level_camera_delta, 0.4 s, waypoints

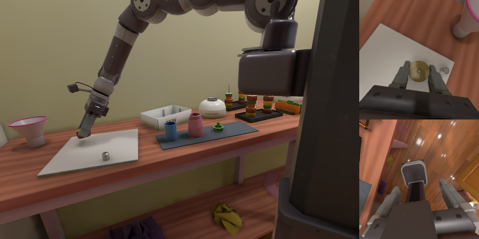R 622 33 551, 0 100 0, 87 0 -49, 94. L -363 218 584, -48 83 -28, -51 -1 86, 44. Base. Camera 1141, -2 31 95, 100 5 0

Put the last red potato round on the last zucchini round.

R501500500500500500500 L578423547499522500490 B500500500
